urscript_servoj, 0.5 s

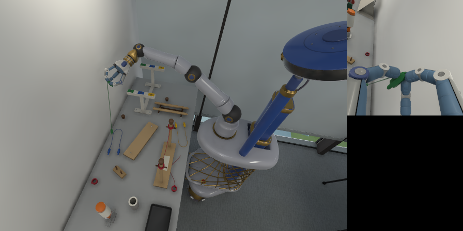R joints 17 50 20 35 51 69 5, 767 92 472, 48 81 -34, 88 -45 16, 9, tips 0 -18 133, 5 5 132, -9 7 131. Torso joints 539. Base. Camera 309 784 1175, 8 -62 -78, -98 -19 5
servoj([0.2967, 0.8742, 0.3426, 0.6195, 0.8922, 1.2037, 0.0836])
rq_move(239)
set_thumb([0.000, -0.018, 0.133])
set_index([0.005, 0.005, 0.132])
set_middle([-0.009, 0.007, 0.131])
set_torso([0.539])
set_base([0.000, 0.000, 0.0000])

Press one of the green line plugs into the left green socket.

servoj([0.2950, 0.8728, 0.3421, 0.6216, 0.8915, 1.2014, 0.0838])
rq_move(255)
set_thumb([0.000, -0.012, 0.129])
set_index([0.000, 0.001, 0.127])
set_middle([-0.005, 0.003, 0.128])
set_base([0.000, -0.059, -0.0015])
